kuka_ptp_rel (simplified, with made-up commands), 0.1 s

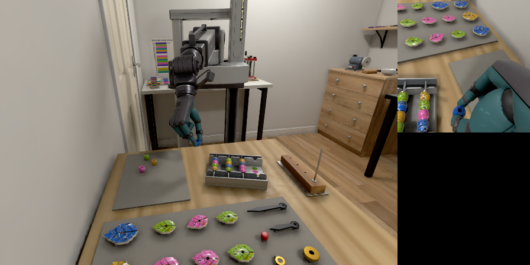R joints 8 81 53 6 -50 34, 678 -37 98, 5 43 -90, 80 -55 -22, 0, tips 14 36 122, 17 63 122, 7 31 71, -8 28 65, -17 31 57. Torso joints 683. Camera 1247 -14 372, -92 -3 -40, -2 100 -2

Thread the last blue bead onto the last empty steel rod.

PTP_REL {A1 -2.48, A2 0.75, A3 4.8, A4 -3.62, A5 -1.62, A6 6.22}
